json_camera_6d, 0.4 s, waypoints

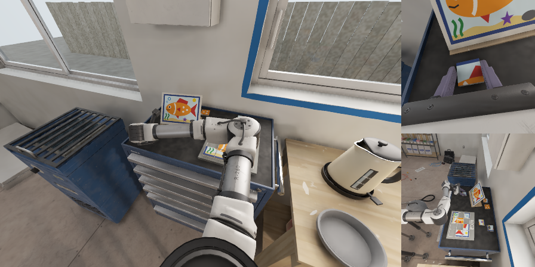R -195 -18 754, 13 -7 99, 99 12 -12, 49. Base. Camera 1467, 0 -75 -66
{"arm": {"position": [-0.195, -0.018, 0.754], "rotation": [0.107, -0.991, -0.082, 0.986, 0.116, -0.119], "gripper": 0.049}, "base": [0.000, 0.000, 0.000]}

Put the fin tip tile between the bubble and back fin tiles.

{"arm": {"position": [-0.182, -0.039, 0.732], "rotation": [0.112, -0.990, -0.083, 0.984, 0.122, -0.126], "gripper": 0.039}, "base": [0.000, 0.000, 0.000]}
